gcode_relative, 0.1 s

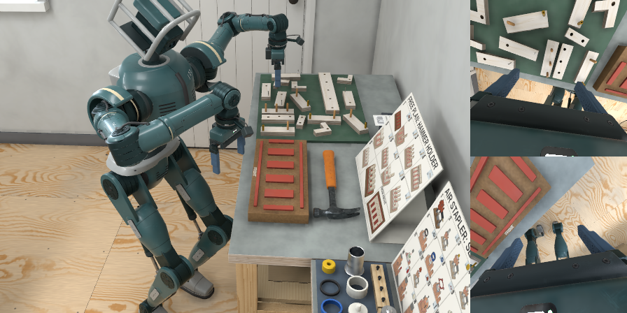R 402 -109 1042, 0 0 -100, 0 -100 0, 110. L 226 440 1041, 1 2 -100, 54 -84 -1, 110. Base. Camera 1162 -1087 1899, -50 66 -56, 81 59 -3

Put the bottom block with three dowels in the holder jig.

T2 G91 G1 X0.0 Y-0.8 Z-2.6 A-0.1 B0.2 C-0.1 S110.0
